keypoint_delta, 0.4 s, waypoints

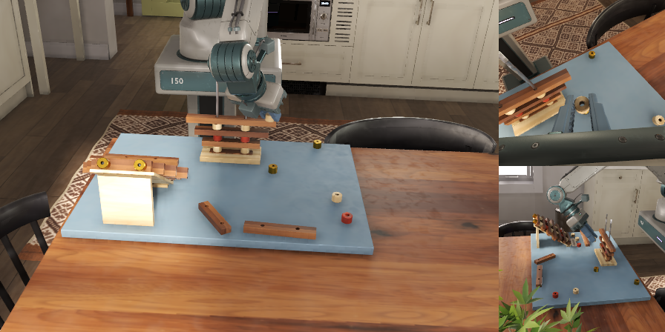R 58 467 1090, 36 71 61, 87 -1 -50, 19. Camera 1402, 1 48 88, 100 -3 0

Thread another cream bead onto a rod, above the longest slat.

R475435541475500503446501531
